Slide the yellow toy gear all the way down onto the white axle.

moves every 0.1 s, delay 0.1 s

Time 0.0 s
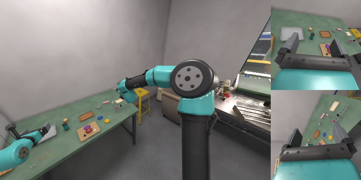C528 R472592419461533586576565510094 L349619347461522589590490542094

hold
R496505501500498498500
R491512502500494496500
R485521503500490493500
R481527504500487491500
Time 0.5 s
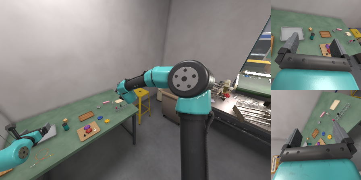C528 R468597419456535582578560517094 L349619347461522589590490542094

R479531505500486490500
R479531505500486489500
R478532504500485489500
R478532504500485490500
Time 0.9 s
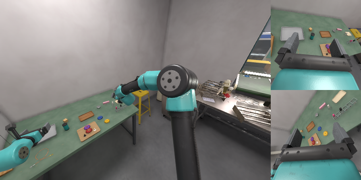C528 R459611422445543571581547534094 L349619347461522589590490542094

R479531504500486490500
R479531504501486489500
R479531504501486489500
R479531505500486490500
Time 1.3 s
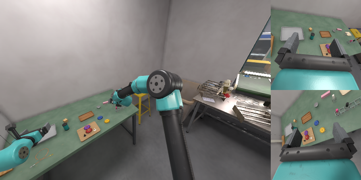C528 R449625423439552559579534552094 L349619347461522589590490542094

R480531504500486490500
R479531504500486489500
R483525503500489491500
R489517502500493494500
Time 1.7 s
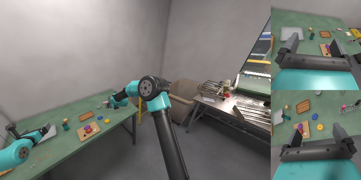C528 R441637425437562547571522566094 L349619347461522589590490542094

R495512502501496496500
R496510502500496497500
R493510501500495498500
R492508500500495498500
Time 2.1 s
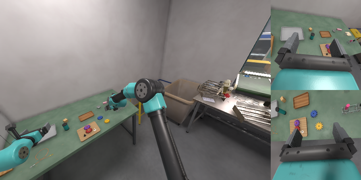C528 R438642426437565542567519571094 L349619347461522589590490542094

R492511501500494497500
R488520502500491494500
R483529504500488491500
R481531504500487489500
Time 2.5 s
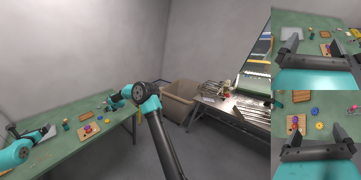C528 R433650427438571534559513580094 L349619347461522589590490542094

R481532504500487489500
R482532504500487490500
R483533504500487490500
R484533504500486489500
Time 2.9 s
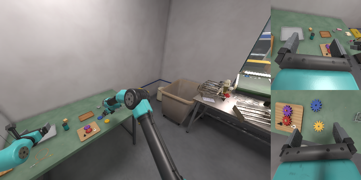C528 R426663429444579523545506589094 L349619347461522589590490542094

R485531503501487490500
R489523503501491493500
R493516502500495495500
R497507501500498498500
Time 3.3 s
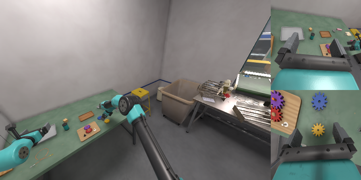C528 R420675430452586515529500596094 L349619347461522589590490542094

R499502500
R500500500500500500500
hold
hold
R500501500500500500482
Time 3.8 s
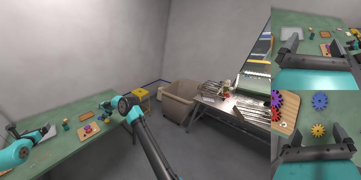C528 R420675430452587514529500596094 L349619347461522589590490542094

R500508500
R500516501
R500524501
R500526501
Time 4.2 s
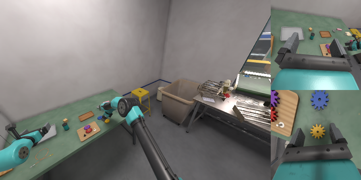C528 R420682430452587514529500596076 L349619347461522589590490542094

R500523500
R500517500
R500510500
R500505500
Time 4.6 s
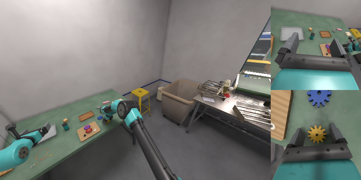C528 R419689430452587514529500596076 L349619347461522589590490542094

hold
hold
hold
R501500500500500500460
R500500500500500500460
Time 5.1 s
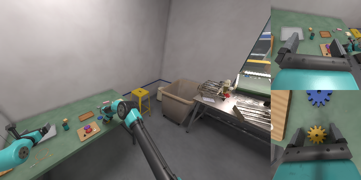C528 R420690430452587514529500596075 L349619347461522589590490542094

R500500500500500500460
R500500500500500500460
R500500500500500500460
R500500500500500500490
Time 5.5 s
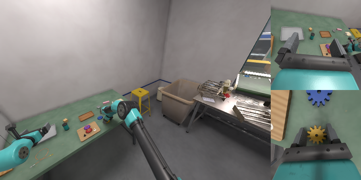C528 R420690430452587514529500596059 L349619347461522589590490542094

R500494500500499500490
R499484498500498500490
R496474495500496500500
R493467490500493500500
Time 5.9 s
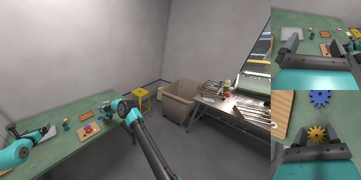C528 R419685430452587513527500596059 L349619347461522589590490542094

R489468482500491500500
R484479473500491500500
R480493467500491500500
R478503465500491500500
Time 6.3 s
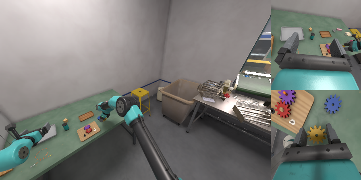C528 R414674420450587508514500599059 L349619347461522589590490542094

R482508470499492500500
R487510479499494500500
R494507490500497500500
R497504495
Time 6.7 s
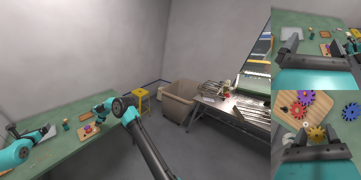C528 R407678409450587502504500600059 L349619347461522589590490542094

hold
hold
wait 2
R495500495
R489501489
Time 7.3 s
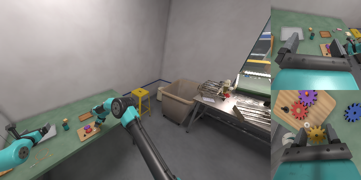C528 R406678409450587502504500600059 L349619347461522589590490542094

R485502484
R484503482
R486504485
R491506491
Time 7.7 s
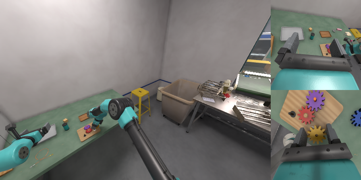C528 R400679402450587502504500600059 L349619347461522589590490542094

R495504496
R498502498
R500501500
hold
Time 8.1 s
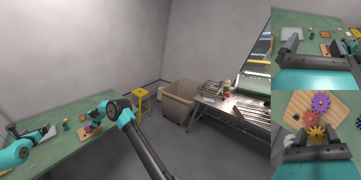C528 R398681400450587502504500600059 L349619347461522589590490542094

hold
hold
R500501500
R500502500
R500504500
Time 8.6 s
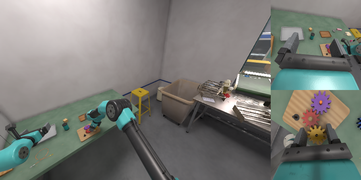C528 R398681400450587502504500600059 L349619347461522589590490542094

R500504500
R500504500
R500504500
R500506500
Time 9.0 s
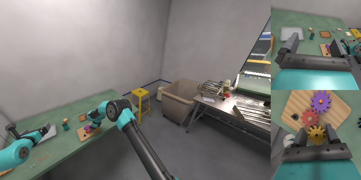C528 R398683400450587502504500600059 L349619347461522589590490542094

R500506501
R500505501
R500505500
R500505500
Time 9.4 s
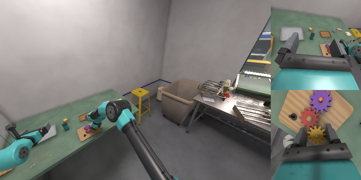C528 R398685400450587502504500600059 L349619347461522589590490542094

R500506500
R500504500
hold
hold
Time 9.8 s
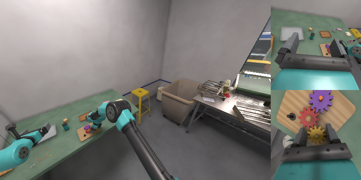C528 R398687400450587502504500600059 L349619347461522589590490542094

R501502500500500500515
hold
R500502499
hold
R500495499
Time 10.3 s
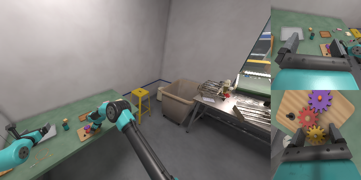C528 R398687400450587502504500600073 L349619347461522589590490542094

R502484499
R507470500500500500520
R513460500
R518457500
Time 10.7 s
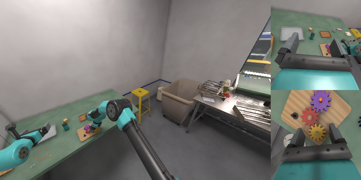C528 R400678400450587502504500600082 L349619347461522589590490542094

R523457499
R523465499
R519474499500500500500
R512485500
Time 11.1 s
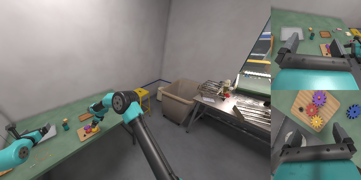C528 R409663400450587502504500600094 L349619347461522589590490542094

R505493500
hold
hold
hold
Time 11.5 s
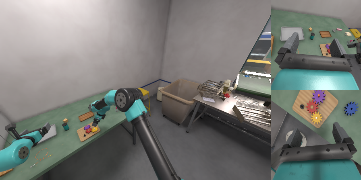C528 R412659400450587502504500600094 L349619347461522589590490542094

hold
hold
hold
hold
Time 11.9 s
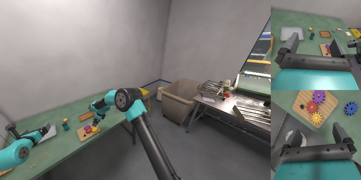C528 R412659400450587502504500600094 L349619347461522589590490542094

hold
hold
hold
hold
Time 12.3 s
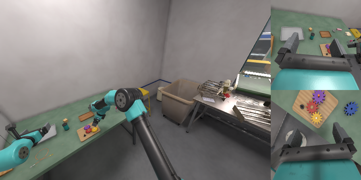C528 R412659400450587502504500600094 L349619347461522589590490542094

done
